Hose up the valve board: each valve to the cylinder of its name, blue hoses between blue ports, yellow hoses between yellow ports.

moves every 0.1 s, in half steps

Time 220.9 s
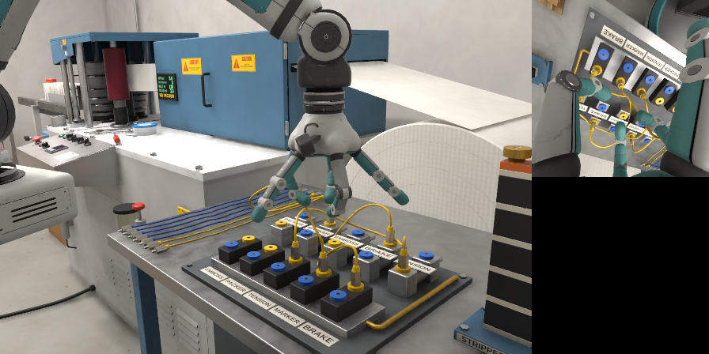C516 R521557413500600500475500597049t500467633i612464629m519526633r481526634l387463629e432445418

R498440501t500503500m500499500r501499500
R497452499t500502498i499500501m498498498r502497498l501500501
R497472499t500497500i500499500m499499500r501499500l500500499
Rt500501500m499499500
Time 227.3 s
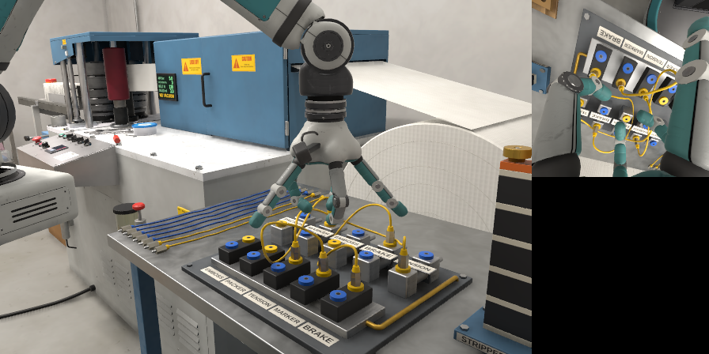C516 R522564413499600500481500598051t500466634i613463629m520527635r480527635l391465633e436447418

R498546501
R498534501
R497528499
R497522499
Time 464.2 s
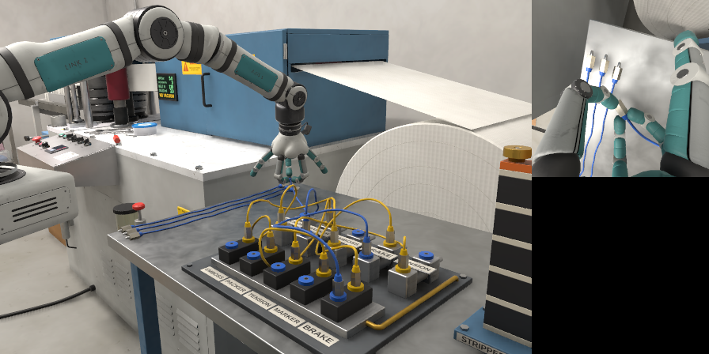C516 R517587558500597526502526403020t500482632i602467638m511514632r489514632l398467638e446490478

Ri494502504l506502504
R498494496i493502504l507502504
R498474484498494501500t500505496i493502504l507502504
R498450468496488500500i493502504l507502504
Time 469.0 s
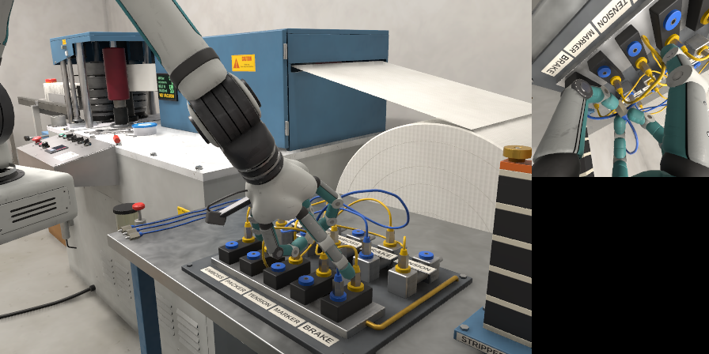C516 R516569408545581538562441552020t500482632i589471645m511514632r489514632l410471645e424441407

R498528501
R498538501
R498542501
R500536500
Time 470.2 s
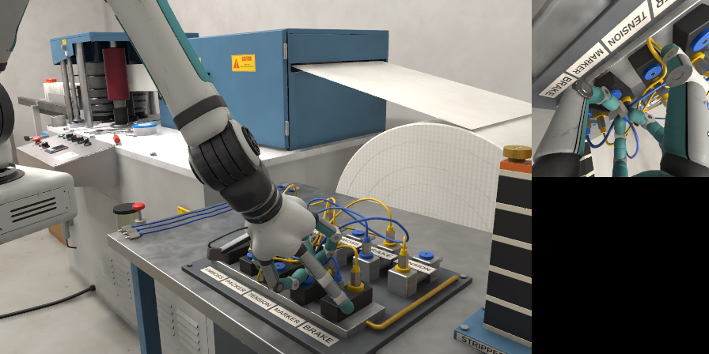C516 R515582408545581538561441552020t500483632i590471644m511515632r488515632l410471645e433447404

hold
R492506497
hold
R492504497t500503498m496494497
R491504495r504494497
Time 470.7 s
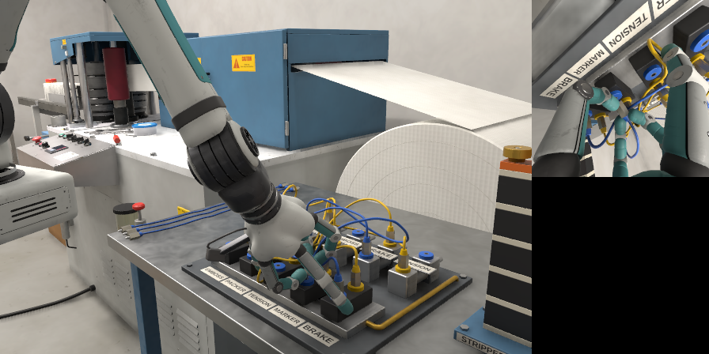C516 R515582407545580538561441552021t500484631i590471644m511516633r488516633l410471645e433447403

R491502495499502503500
R492502497497502503500
R493502499494500507500
R493502499493500509500
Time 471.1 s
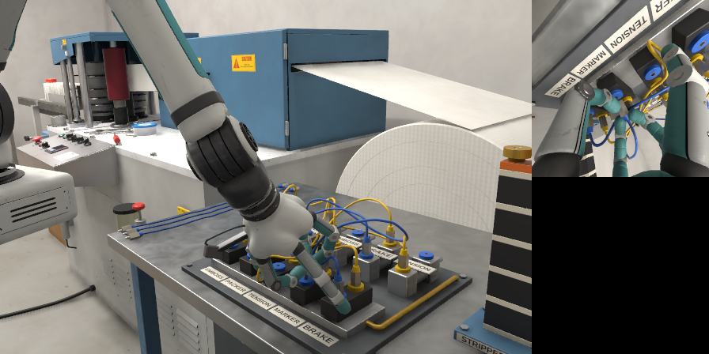C516 R514581407544582536563443553019t500486630i589471644m511516633r488516633l410471645e432446404

hold
Rr505494496
R500498500500500500500
hold
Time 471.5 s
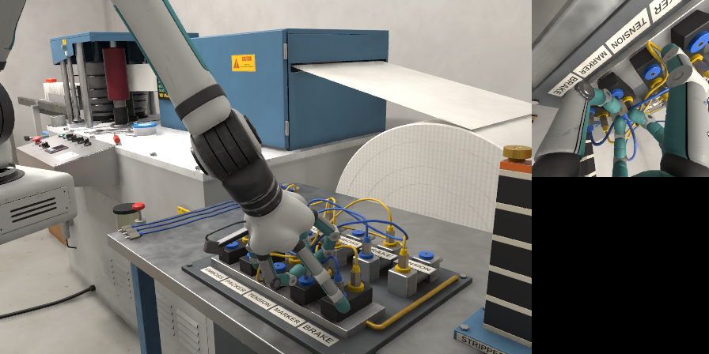C516 R514580406542584535564445554017t500486630i589471644m512514632r489514632l410471645e431446405

Rt500501500m495495497
hold
hold
Rt500501500
Rm495496497r505497497
hold
Rr505496497
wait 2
R496504500m495496497
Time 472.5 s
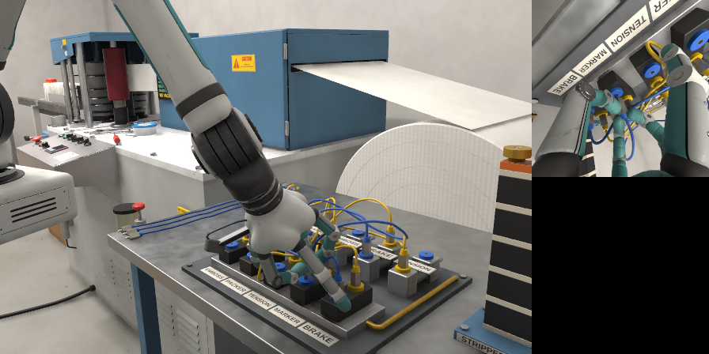C516 R515580406542584535564445554014t500488629i589471644m511513632r489512632l410471645e431446405

hold
hold
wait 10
R494508500499500503500
R489512500496498506500t500503498i501500500m493494495r507495495
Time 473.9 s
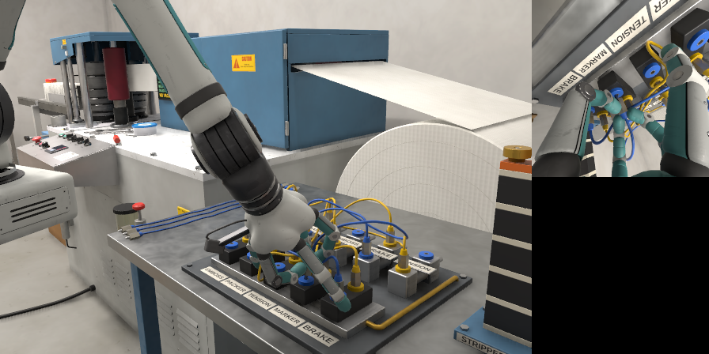C516 R514580406542584535564445554015t500488629i589471644m511513632r489512632l410471645e431446405

R489512500490498513500t500504497i500500501m493492494r507493494
R493508503485500521500r508492494
R495506504480500526500
R497506503478500526500t500501500i499501500
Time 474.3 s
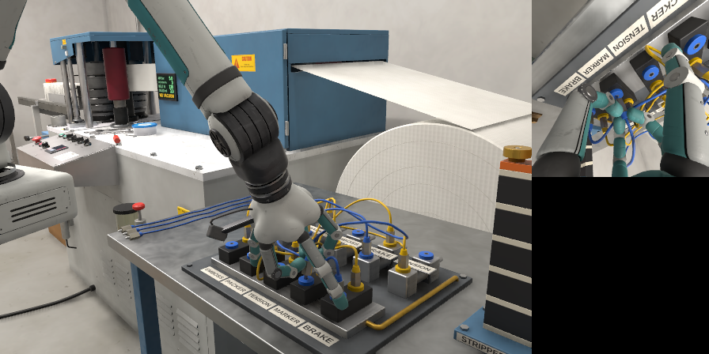C516 R514580407531591526570459559012t500492627i590470645m511512632r489513632l410471645e431445408

R498504501480500526500t500500501m493494496
R497504499480500524500t500498502i501500499m494497498r505496498l498500499
R496504500481500523500t500496503i506498497m496499500r503498499l495498497
R494504500481500523500t500497502i509497495l491497495
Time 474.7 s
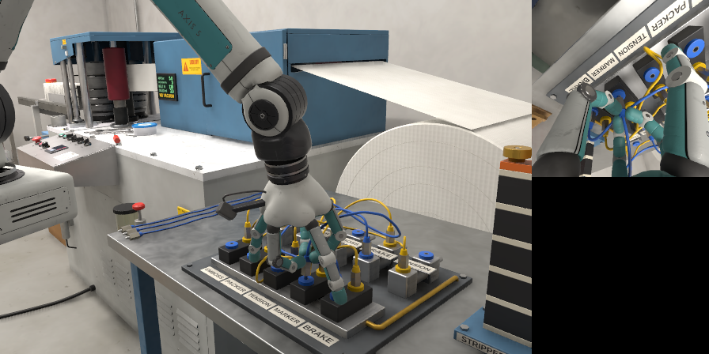C516 R514579406515598512575481564010t500489629i591471644m510510630r490510630l409470644e433446412

R496504500482500520500i510497494l490497495
R498504501484500520500i508497495r503500500l492498496
R498504501488500514500t500501499i504498497m498500500r503499500l496499498
Rt500502499i501499500m498499500
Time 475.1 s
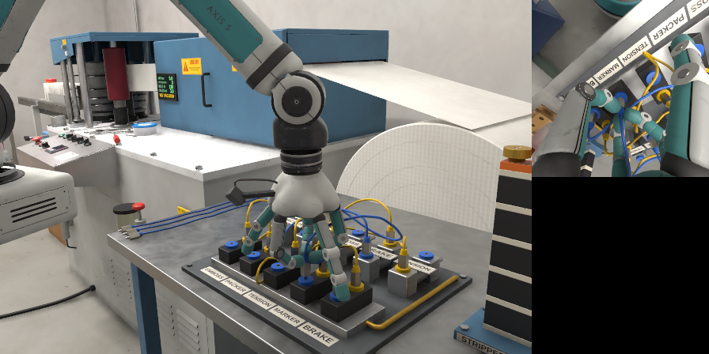C516 R513579406502600502576498565009t500487630i600467639m508509630r491509630l399467639e437448415

Ri499500501l501500501
Rt500503498i498501502m497499499r503498499l502500501
Ri497501502m497498499r504498499
Rt500504497i497501502l501500500
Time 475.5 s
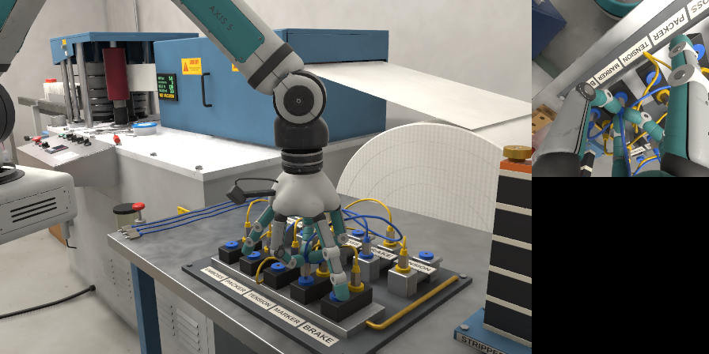C516 R513579406502600501576498565008t500487631i599468640m508509630r491509630l401467640e437448415

R496506500499500503500i499501501m496497498r504497498l501501500
R498506501497500503500t500505497i501500499
R498508501t500506496m496496497r505496497l499500500
R496510502m495496497
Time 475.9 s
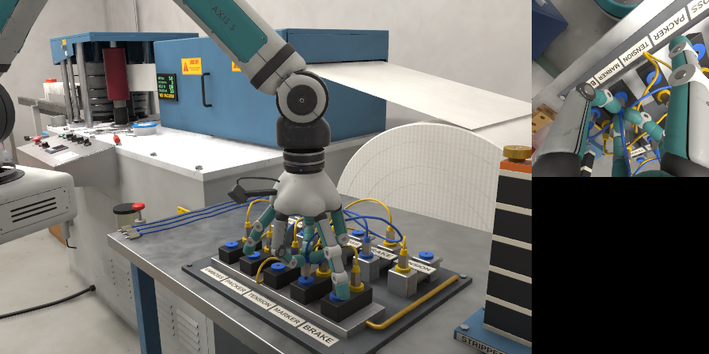C516 R514579406501600500576499565008t500488631i599468640m508509630r491509630l401468640e438449415

R496514500t500507495l499500500
R494520500m495495496r506495496l501500500
R494524500t500508494i499500501l500500499
R494526500m494495496l501500500
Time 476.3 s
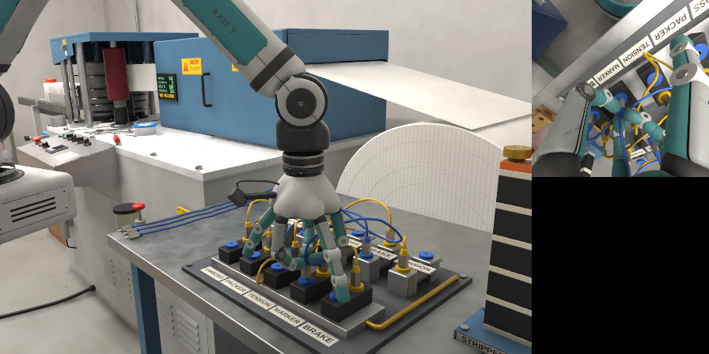C516 R514580406501600500576499565008t500487631i599468640m508508629r492509629l401468640e438449415

R494528500t500509493i498501501m494494496r506494496l501500501
R494530500
Rt500510492i498501501r506494496l503501502
R493524499
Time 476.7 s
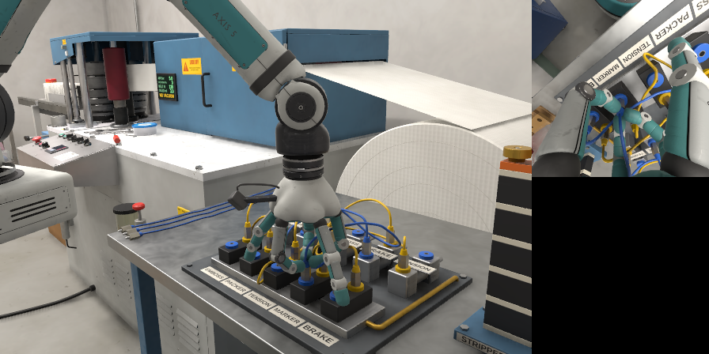C516 R514581406501600500576499565008t500487630i597469641m508509628r492509628l403468641e439450415

Rt500511492i498500501m493493495r507493495
Rr507492495l502501501
R493522499t500512492i498501501m492492495l502501501
R494514500
R496504500500500500500t500513491i498501502m492491494r508491494l502501501
R496500502
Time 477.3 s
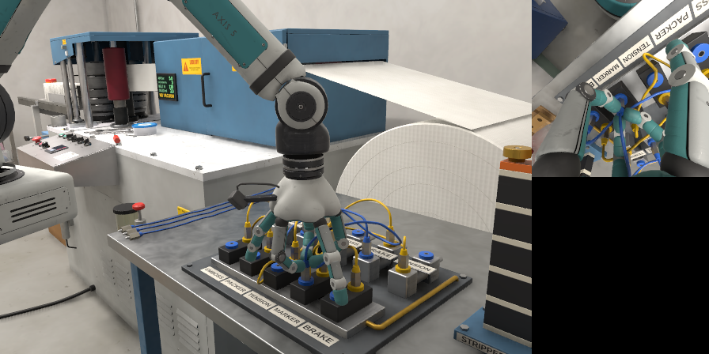C516 R514581406502600500576499565008t500488631i595470642m508509630r492509630l406470642e438449415

R496500502t500513488i497501502m492491492r508490492l502501501
R496500500t500508494i501499499m495496497r505495497l498499499
Rt500492505i510496493m505509507r495509507l490496494
Rt500476510i516494489m514522512r486522512l485495490
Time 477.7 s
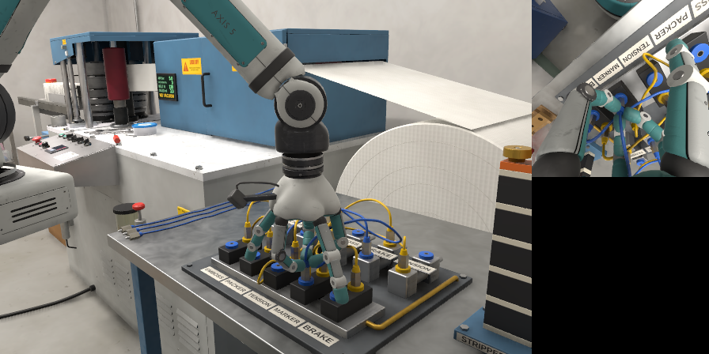C516 R514580406502600500576499565010t500486633i598468640m508510632r492510632l402468640e438449415

Rt500470511i515495489m517526513r483525513
R498504501t500478507i511497491m519527511r481527511l488496491
Ri507498494m514520504r487519504
Rm509514502r491514502
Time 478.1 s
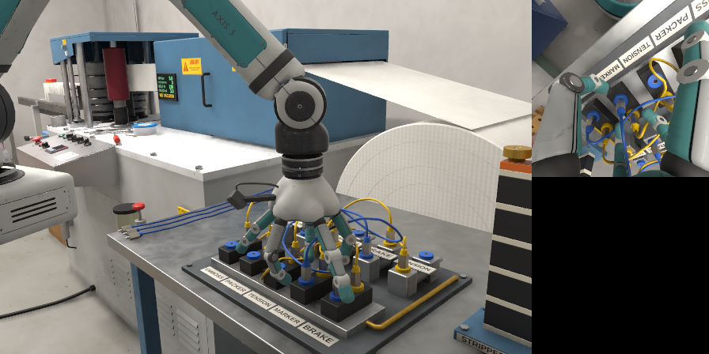C516 R513581406501600500576499565072t500460643i612464630m527537644r473537644l388464630e438449415

hold
Rm503504501r498505501
Rm500501500r500502500
R499498503m499499500r502499500
Rm498497499r503498499
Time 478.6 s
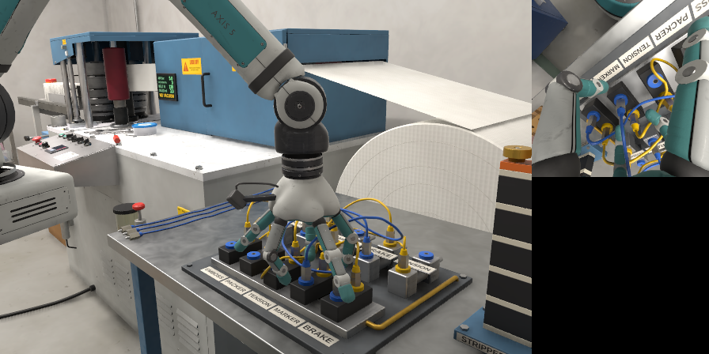C516 R513581406501600500576499565078t500459643i613463629m529541644r470540644l388463629e438449415

R498496501m497496499r504497499
R497492499m497496499r504497499
R497490499499500503500m497496500r504497500
R497490497m497497500r503497500
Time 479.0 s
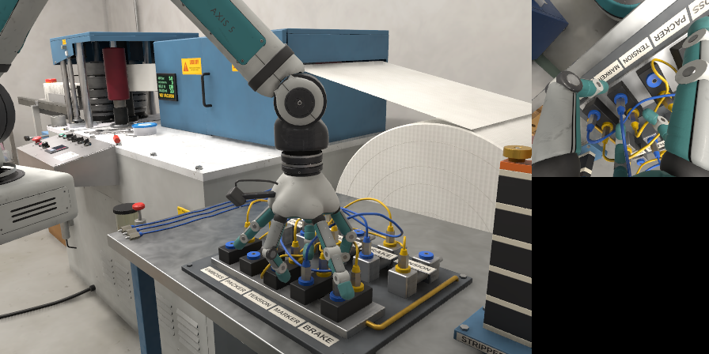C516 R513580406500600500576500565070t500459643i613463629m526536643r474536643l388463629e437449415

R497484497m497497500r503497500
R494474496
R494474496r501498500
R495478498m498499500r500499500
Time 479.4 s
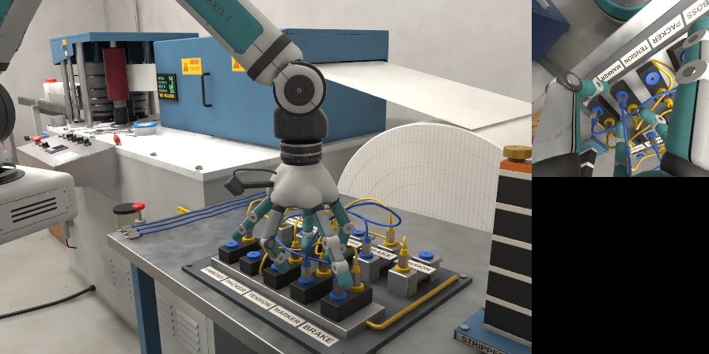C516 R512575405500600499576500565065t500459643i613463629m524533643r477533643l388463629e435447415

R495478498r499500500
R497474497m500501500
R497468499m501501500
R498462501
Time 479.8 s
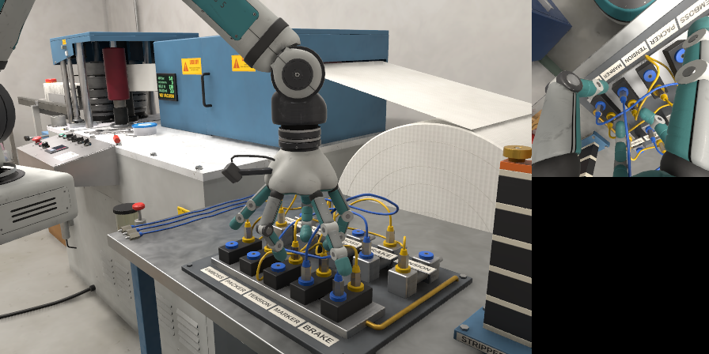C516 R512570405500600499576500565065t500459643i613463629m523533643r477533643l388463629e432445415

R498454501
R498450501
R498444501
R498442501501500502500
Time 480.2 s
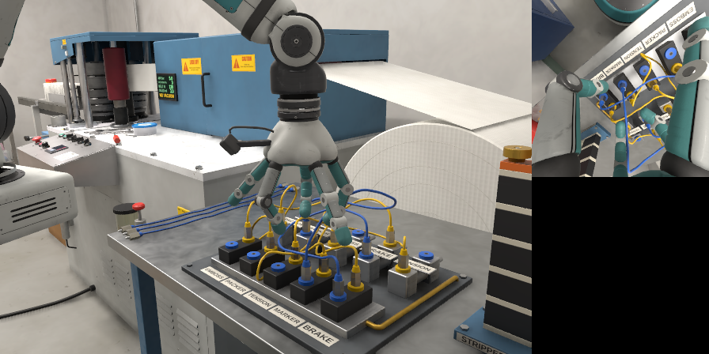C516 R512559405500600499576500565066t500459643i613463629m524533643r477533643l388463629e426441416

R500444500
R497452499
R497462499
R498472501
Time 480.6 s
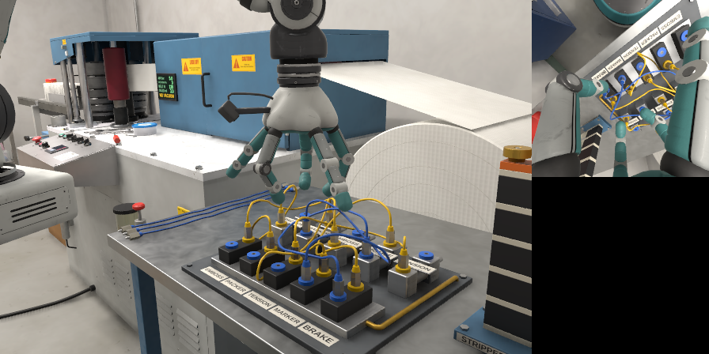C516 R512548405500600500576500565066t500459643i613463629m524533643r477533643l388463629e422439417

R498484501
hold
hold
R478502520t500501499m500499499r500499499
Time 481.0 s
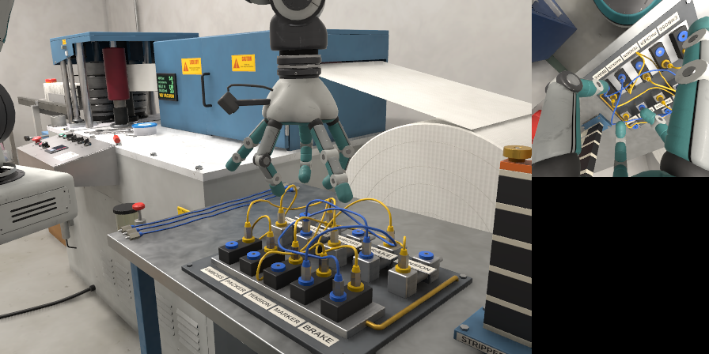C516 R512546405500600500576500565066t500459643i613463629m524533643r477533643l388463629e421439417

R454502545498500501500t500504495m498496495r502497495
R434502564496500502500t500508491m496494491r504494491
R420504574497500503500t500510491m494492491r506492491
R416504578498500505500t500508496i499500501m499499500r500499500
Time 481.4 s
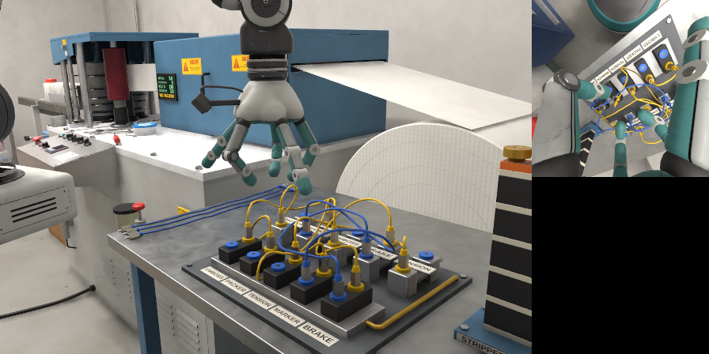C516 R498548418498600498576503565051t500467635i613463629m520527636r480527636l388463629e411435421

R415504581498498505500t500507498i497501503m496495499r503495499l504501503
R415504583496498506500t500496503i499500500m499499498r500499498l499500500
R415506581496500506500t500497499
R415506581497500508500t500498498m500500497r501500497
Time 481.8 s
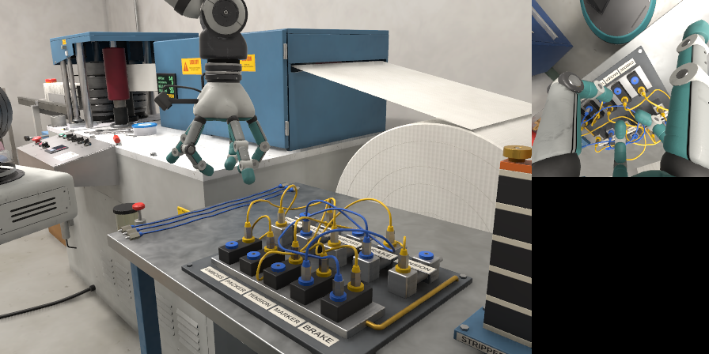C516 R479549436495600494576508565045t500468635i610464632m518524634r482524634l388464630e398432424

R413504582497500508500t500502497m499499499r501499499
R415506583497500508500t500503499
R415506583497500508500t500505498i503499498m495494496r504494496l502501502
R415506583497500508500t500499500i504499496m499499500r501499500l500499500
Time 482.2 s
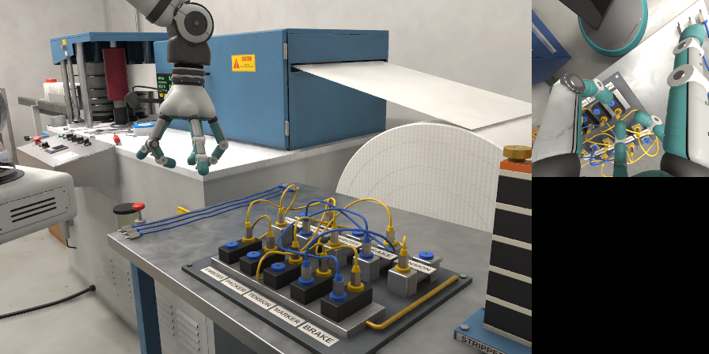C516 R460550454490599490575514565041t500471632i609464633m516523632r483523632l387464629e390431425

R415506583497500508500t500499500i504499496l500499500
R417506582497500508500t500499501m502502502l499500499
R416510580497500508500r499501501
R416518580497498508500
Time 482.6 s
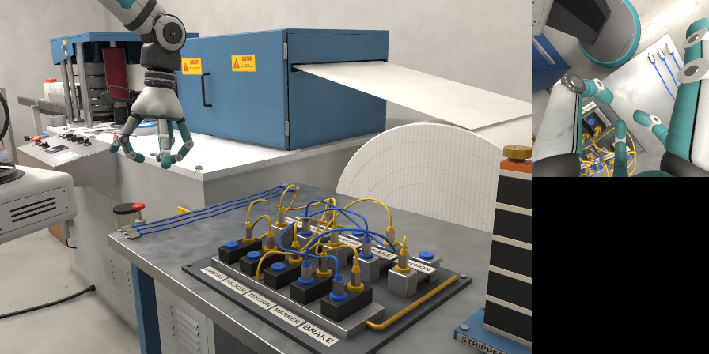C516 R441552472486598486574520564041t500471632i612463629m516523633r484523632l388464629e389431426

R420526579496498506500
R431550568498500505500
R448574552499500507500
R473592529
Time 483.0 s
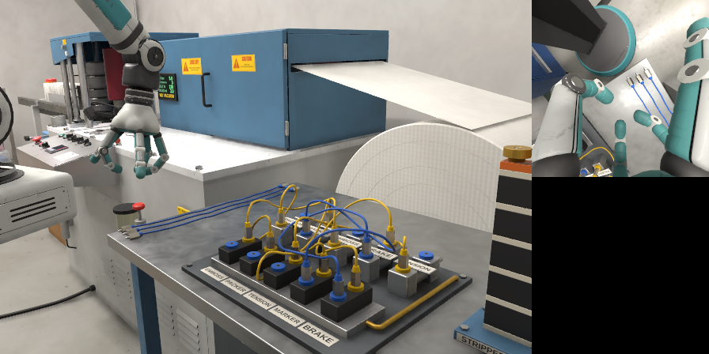C516 R426563487482597483573525564041t500471632i612463629m517523633r483523633l387464629e395432437

R493600509
R503592501501502502500
R504576498
R501556497
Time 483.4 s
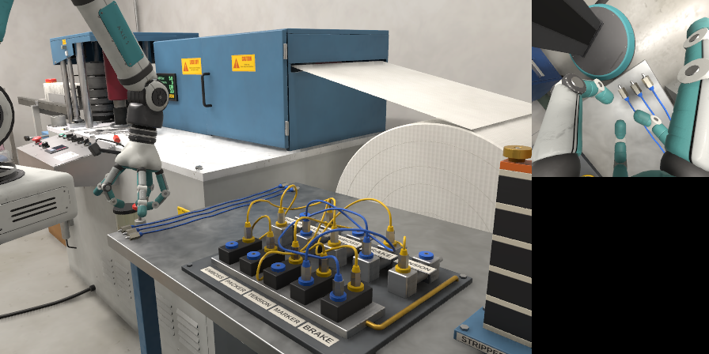C516 R425583488481596482573526563041t500471632i613463629m517523633r483523633l387464629e405438452

R499538498
R499518498
R501504497
hold
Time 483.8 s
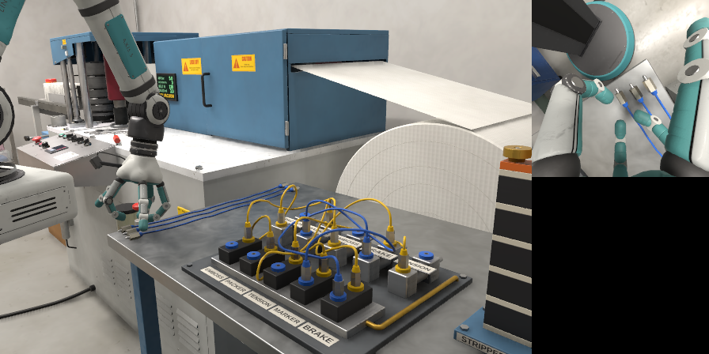C516 R425589488481597482573526563041t500471632i613463629m517523633r483523633l387464629e407441456

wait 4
R501498497
hold
hold
R498522494501508502500
R496544491501514502500
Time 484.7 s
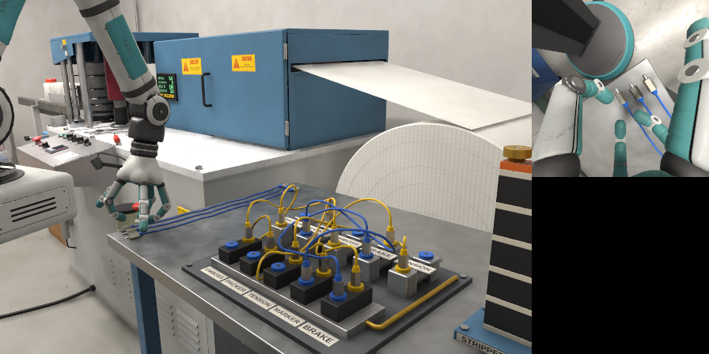C516 R425590488480597483574526562041t500471632i613463629m517523633r483523633l387464629e408441457

R497540493
R498524496
R499512498502500499500
R499508498t500502500m499499500r501499500
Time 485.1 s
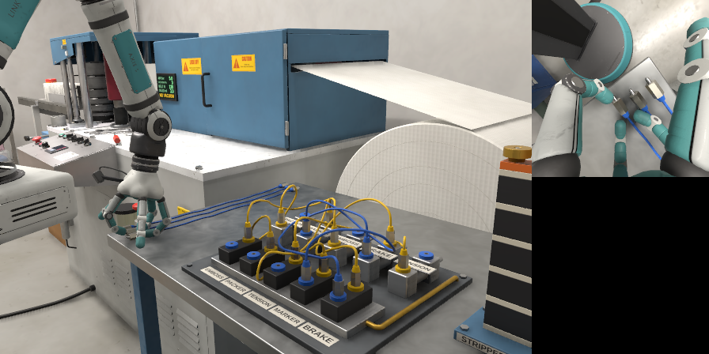C516 R424597487479597484577526559041t500471632i613463629m517523633r483523633l387464629e412445461

Rt500505500m497496500r503496500
R501502497t500505500
Rt500505500m497496500r503496500
R498502496t500504500m497496500r503496500
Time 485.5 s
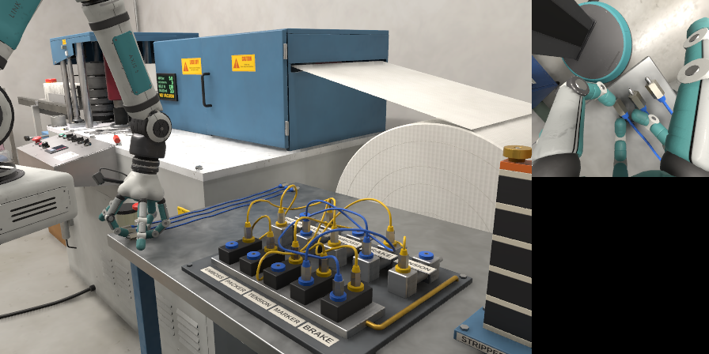C516 R424598487479597485577526559032t500476632i613463629m515519633r486519633l387464629e412445461

Rt500504500m497496500r503496500
Rt500504500m497496500r503496500
R498494496t500504500m497496500r503496500
R498484496t500499500m497496500r503496500
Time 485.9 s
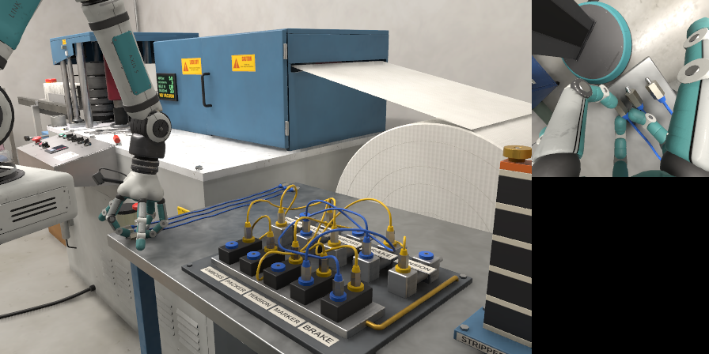C516 R424598487479597485577525559022t500481633i613463629m512515633r489515633l387464629e412445461

R499468498t500500499m499500500r501499500
R501456497t500503499i499501501m498498498r502498498l502500502
R501456497t500506497i496502504m497497496r503497496l505501504
R501464497t500507497i494502505m496496496r504496496l506502505
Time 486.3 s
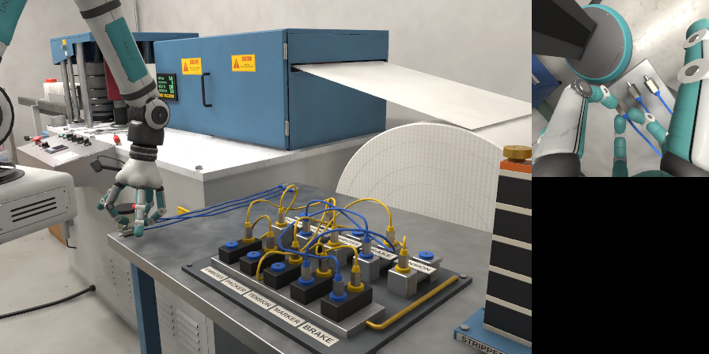C516 R424590487479597485577526559020t500482633i612464630m512514633r489514633l388464630e408441455

R500478500i494502505l506502505
Ri494502505l506502505
Ri494502505l506502505
R501500497t500505496i494502504m495497497l506502504
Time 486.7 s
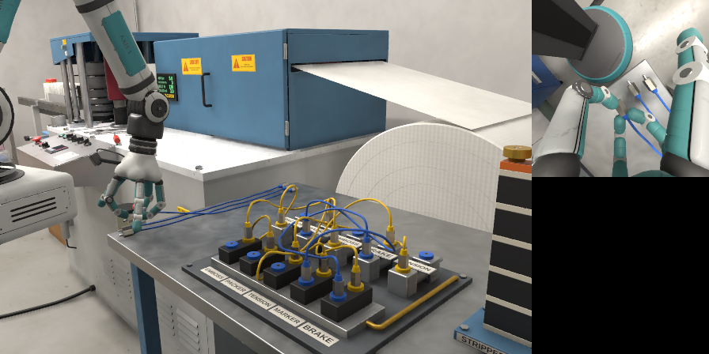C516 R424587487479597485577526559020t500482633i605466636m512514633r489514633l396466636e407439453

Ri494502504l506502504
Ri493502504l506502504
Ri493502504l507502504
Ri493502504l507502504
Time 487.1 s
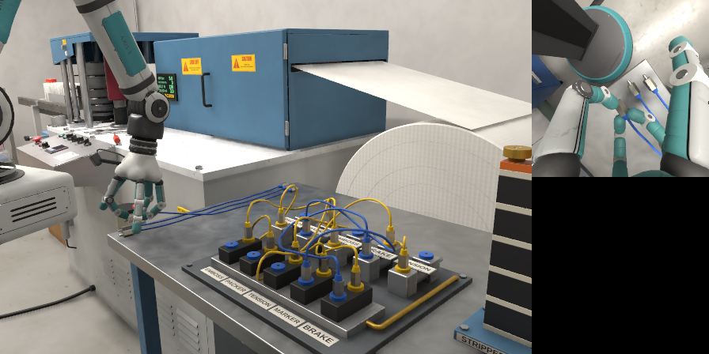C516 R424587487479597485577526559020t500482633i597469641m512514633r489514633l403468641e407440454

Ri494502503l507502504
R504484498i494502503r505496496l506502503
R509458496
R513434495
